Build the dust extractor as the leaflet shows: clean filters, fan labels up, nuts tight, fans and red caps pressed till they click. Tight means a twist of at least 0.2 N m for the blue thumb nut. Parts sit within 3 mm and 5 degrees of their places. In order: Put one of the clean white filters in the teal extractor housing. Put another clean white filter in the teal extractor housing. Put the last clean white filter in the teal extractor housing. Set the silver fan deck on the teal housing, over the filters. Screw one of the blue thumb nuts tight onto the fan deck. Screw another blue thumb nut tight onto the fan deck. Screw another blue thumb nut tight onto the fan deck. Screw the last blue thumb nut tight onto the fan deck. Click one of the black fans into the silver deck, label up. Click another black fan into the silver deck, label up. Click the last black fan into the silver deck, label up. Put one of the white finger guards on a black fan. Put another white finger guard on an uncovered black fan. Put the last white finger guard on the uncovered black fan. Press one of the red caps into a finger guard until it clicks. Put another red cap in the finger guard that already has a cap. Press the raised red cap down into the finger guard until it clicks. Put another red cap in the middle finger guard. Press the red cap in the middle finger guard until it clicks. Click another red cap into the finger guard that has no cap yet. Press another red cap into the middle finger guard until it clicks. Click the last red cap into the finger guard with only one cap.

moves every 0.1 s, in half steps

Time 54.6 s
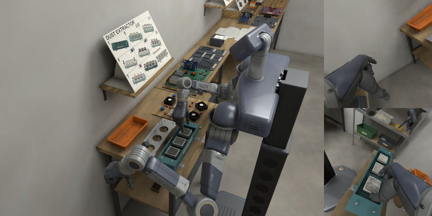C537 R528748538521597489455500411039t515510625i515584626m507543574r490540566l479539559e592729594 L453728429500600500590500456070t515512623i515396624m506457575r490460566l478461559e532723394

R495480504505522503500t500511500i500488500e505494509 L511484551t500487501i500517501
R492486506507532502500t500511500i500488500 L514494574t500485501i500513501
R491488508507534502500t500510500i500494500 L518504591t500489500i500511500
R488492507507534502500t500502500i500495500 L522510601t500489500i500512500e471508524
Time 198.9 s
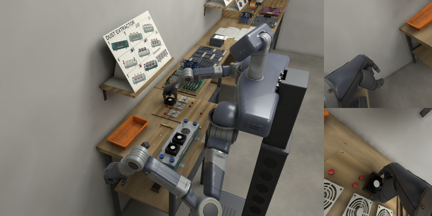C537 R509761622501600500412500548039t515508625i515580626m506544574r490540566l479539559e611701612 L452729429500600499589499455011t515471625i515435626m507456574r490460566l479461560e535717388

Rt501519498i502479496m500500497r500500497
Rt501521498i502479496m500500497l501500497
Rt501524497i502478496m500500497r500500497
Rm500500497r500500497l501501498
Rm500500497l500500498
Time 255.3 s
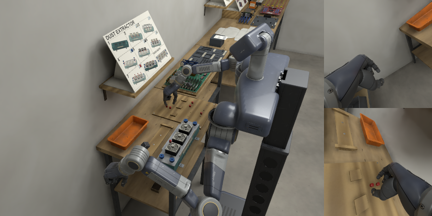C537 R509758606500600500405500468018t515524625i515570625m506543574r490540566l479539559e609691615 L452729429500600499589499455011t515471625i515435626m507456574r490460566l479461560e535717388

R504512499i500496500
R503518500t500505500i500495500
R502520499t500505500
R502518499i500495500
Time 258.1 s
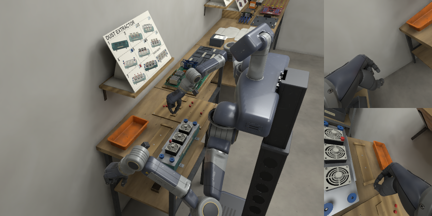C537 R513740558500600500405500468000t516542622i517553624m507545563r490542556l478541551e599674617 L452729429500600499589499455011t515471625i515435626m507456574r490460566l479461560e535717388

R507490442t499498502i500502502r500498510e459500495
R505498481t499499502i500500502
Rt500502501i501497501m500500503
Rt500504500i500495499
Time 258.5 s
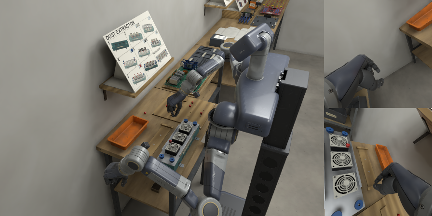C537 R514739553500600500405500469000t515540625i517554626m506543574r490540566l479539560e594674616 L452729429500600499589499455011t515471625i515435626m507456574r490460566l479461560e535717388

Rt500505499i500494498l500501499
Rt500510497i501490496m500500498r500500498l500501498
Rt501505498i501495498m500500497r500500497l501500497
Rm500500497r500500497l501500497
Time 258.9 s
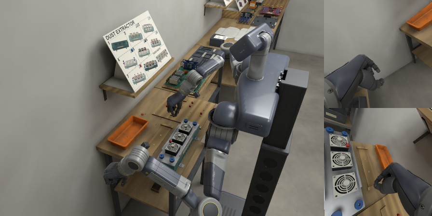C537 R514739553500600500405500469000t515542624i517552625m506543572r490540564l479539558e594674616 L452729429500600499589499455011t515471625i515435626m507456574r490460566l479461560e535717388

Ri501495499m500500497r500500497
Ri501495499m500500497l500501498
Rt500504499r500501498
R501494502t500502499i500498499r500501499
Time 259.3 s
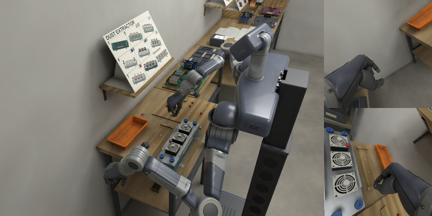C537 R514739553500600500405500469000t515540624i517551626m506543569r490540561l479540555e594674616 L452729429500600499589499455011t515471625i515435626m507456574r490460566l479461560e535717388

R499484508t500494500i499508501m500500502r500500502l500500502
R495476522t500484500i498519501m500500505r500499503
R491468536t500482500i498519500m500500505r500498503
R487464544i499516499r500500502l500500502
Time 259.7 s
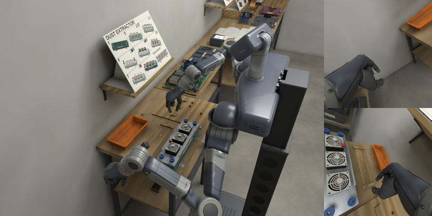C537 R512733559500600500405500469015t515525625i515566626m506543573r490539564l478540557e597671616 L452729429500600499589499455011t515471625i515435626m507456574r490460566l479461560e535717388

R485464548t500494500r500500502
R487474544
R491488533
R497498521l500499501e506500501
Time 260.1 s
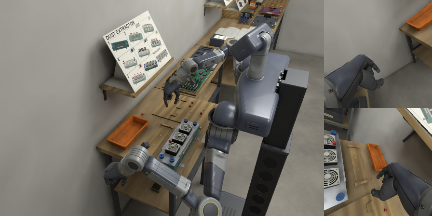C537 R509729567500600500405500469022t515521625i515573626m506543574r490540566l478540559e600670617 L452729429500600499589499455011t515471625i515435626m507456574r490460566l479461560e535717388

R500500510e503498500
Re500498500
hold
Rl501500500
R502496499
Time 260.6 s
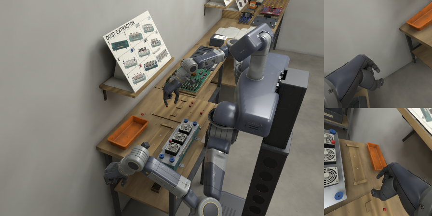C537 R509729568500600500405500469022t515521625i515573626m506543574r490540566l478539559e601669617 L452729429500600499589499455011t515471625i515435626m507456574r490460566l479461560e535717388

R502492499
R503492500
hold
hold
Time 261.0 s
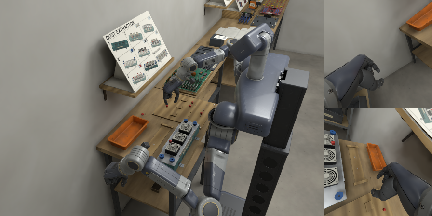C537 R509728568500600500405500469022t515521625i515573626m506543574r490540566l479539559e601669616 L452729429500600499589499455011t515471625i515435626m507456574r490460566l479461560e535717388

hold
R502494499
R502490499
hold
hold
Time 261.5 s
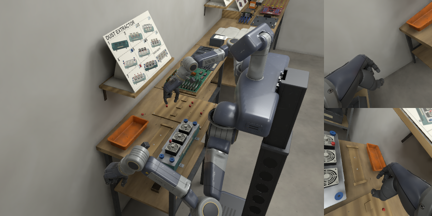C537 R509726568500600500405500469022t515521625i515573626m506543574r490540566l479539559e601668616 L452729429500600499589499455011t515471625i515435626m507456574r490460566l479461560e535717388

R503498500
hold
R501498502
R499490508
R494482518500504500500
R486494540500508500500
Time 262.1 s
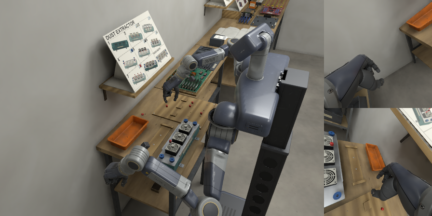C537 R508724570500600500405500470022t515521625i515573626m506543574r490540566l479539559e601668616 L452729429500600499589499455011t515471625i515435626m507456574r490460566l479461560e535717388

R478512562500512500500e504510502
R472532575500514500500e500520503
R468544581500516500500e491528502
R468554581501518502500e491534502
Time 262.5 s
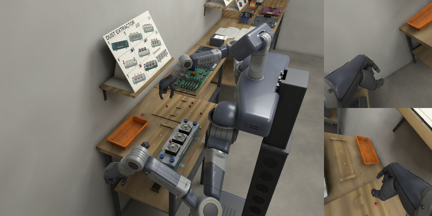C537 R502731585501600499402501480022t515521625i515573626m506543574r490540566l479539559e601672617 L452729429500600499589499455011t515471625i515435626m507456574r490460566l479461560e535717388

R472558575501518502500e486536501
R477558566501516502500e484534500 Le498500501
R481556555501514502500e483530498
R487548537501510502500
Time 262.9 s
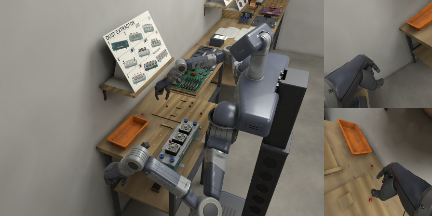C537 R496744600500600500400500492022t515521625i515573626m506543574r490540566l479539559e598679617 L452729429500600499589499455011t515471625i515435626m507456574r490460566l479461560e535717388

R492534519
R498518507
hold
hold
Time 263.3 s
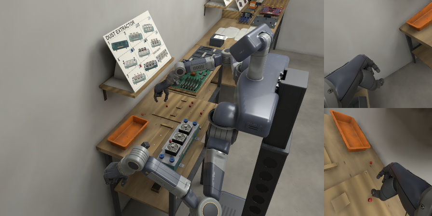C537 R495749603500600500400500494022t515521625i515573626m506543574r490540566l479539559e597683616 L452729429500600499589499454011t515471625i515435626m507456574r490460566l479461560e535717388

hold
R501486492500506500500
R500476482502514499500
R497482468503524497500
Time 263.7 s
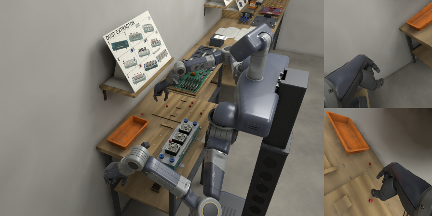C537 R494746600501600501400501501022t515521625i515573626m506543574r490540566l479539559e596680617 L452729429500600499589499455011t515471625i515435626m507456574r490460566l479461560e535717388

R495498460503532497500
R491516464503536497500
R488530473504538499500
R486538480504538499500
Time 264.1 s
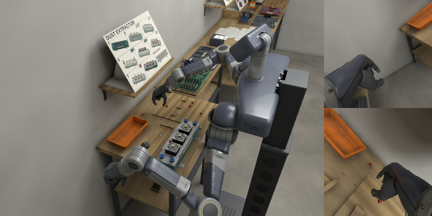C537 R492750593503600503404502528022t515521625i515573626m506543574r490540566l479539559e588678615 L452729429500600499589499455011t515471625i515435626m507456574r490460566l479461560e535717388

R487542485504538499500
R484542487503538497500e442530480
R479538487503538497500e438526476
R471532490504538499500e433526470
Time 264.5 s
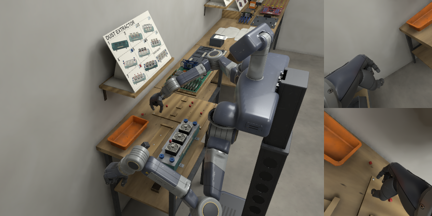C537 R487759590506600504416502555022t515521625i515573626m506543574r490540566l479539559e576684611 L452729429500600499589499455011t515471625i515435626m507456574r490460566l479461560e535717388

R465526492504536499500
R458514496503536497500
R455504499503538497500
R453496500506538498500
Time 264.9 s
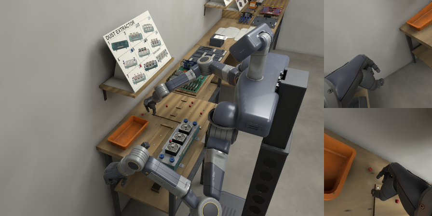C537 R479762590509600505432502574022t515521625i515573626m506543574r490540566l479539559e561689603 L452729429500600499589499455011t515471625i515435626m507456574r490460566l479461560e535717388

R454492501506536498500
R454490501504536499500e435500440
R457490502503534497500e439498436
R460490502502524499500e449502441
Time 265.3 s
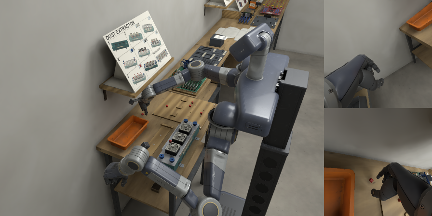C537 R467760590513599505457501590022t515521625i515573626m506543574r490540566l479539559e547689590 L452729429500600499589499455011t515471625i515435626m507456574r490460566l479461560e535717388

R466492502501512502500e463498455
R483496504501506502500e481500474
R497496503
hold
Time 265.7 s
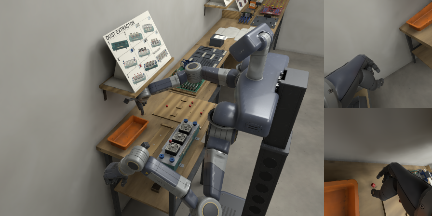C537 R463760590512599505461500592022t515521625i515573626m506543574r490540566l479539559e542689584 L452729429500600499589499455011t515471625i515435626m507456574r490460566l479461560e535717388

hold
hold
hold
R501500502
R503500503
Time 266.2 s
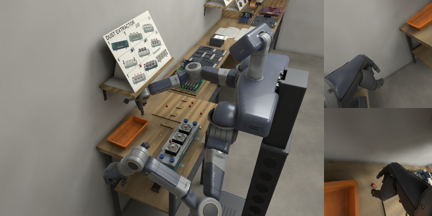C537 R463760591512599505461500592022t515521625i515573626m506543574r490540566l479539559e542689584 L452729429500600499589499455011t515471625i515435626m507456574r490460566l479461560e535717388

hold
hold
hold
R507498502495500512500
R511498504491500523500
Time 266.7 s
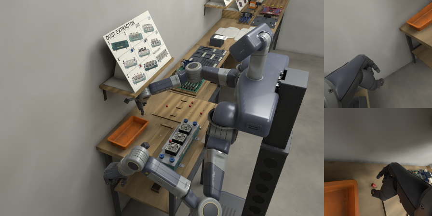C537 R463760590511599505461500592022t515521625i515573626m506543574r490540566l479539559e544690586 L452729429500600499589499455011t515471625i515435626m507456574r490460566l479461560e535717388

R514500504487500529500
R514500504487498529500
R513498503487500529500
R513498503489500530500
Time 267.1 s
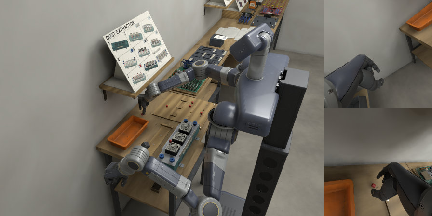C537 R465760591487599495461500592022t515521625i515573626m506543574r490540566l479539559e555692597 L452729429500600499589499454011t515471625i515435626m507456574r490460566l479461560e535717388

R513500503489500530500e549514535
R513502503487500529500e548516530
R513502503487500529500e550522526
R513502503488500526500
